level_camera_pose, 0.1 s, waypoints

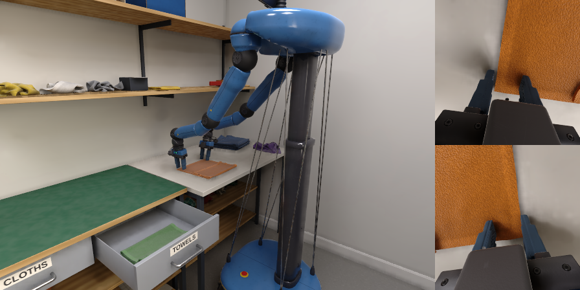R -89 563 1775, -13 97 -19, -81 0 59, 42. L -231 563 1593, 8 99 11, 81 0 -59, 42. Base. Camera 1383, 0 25 97, 100 -1 0
R478641694487597481419500559042 L442641648508599511581500441042 B500500500

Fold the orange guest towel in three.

R478641694487597480419501559042 L442642648508599511581500441042 B499500500
